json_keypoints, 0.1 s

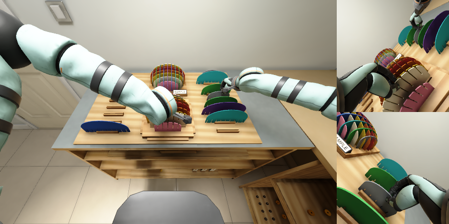R 625 -290 927, 12 0 -99, 99 1 12, 0, tips 15 36 102, 19 45 103, 5 45 102. L 437 -1 985, 8 -1 -100, -99 11 -8, 0, tips 15 -37 102, 19 -47 104, 4 -46 101. Base. Head 0 45. Camera 136 -1 1370, 62 0 -78, 0 -100 0
{"right": {"points": [610.5, -290.1, 1046.1, 614.9, -289.7, 925.8, 634.8, -289.5, 928.2], "thumb": [14.6, 35.7, 101.6], "index": [18.6, 45.3, 102.8], "middle": [4.7, 45.3, 102.0]}, "left": {"points": [427.5, 0.3, 1104.6, 427.3, 0.5, 984.2, 447.1, -1.6, 985.9], "thumb": [15.0, -37.0, 101.7], "index": [19.0, -46.8, 103.5], "middle": [4.1, -45.6, 101.5]}, "base": [0.0, 0.0, 0.000], "head": [0.001, 0.777]}

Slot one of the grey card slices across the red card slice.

{"right": {"points": [610.6, -290.0, 1046.1, 615.0, -289.6, 925.8, 634.9, -289.4, 928.2], "thumb": [15.4, 47.5, 96.3], "index": [17.5, 37.7, 99.1], "middle": [4.3, 38.6, 97.9]}, "left": {"points": [427.3, -0.1, 1102.2, 427.0, 1.8, 981.8, 446.8, -0.5, 983.4], "thumb": [16.2, -50.5, 94.8], "index": [17.9, -39.3, 100.4], "middle": [4.1, -41.0, 99.0]}, "base": [0.1, 0.0, 0.000], "head": [-0.001, 0.776]}
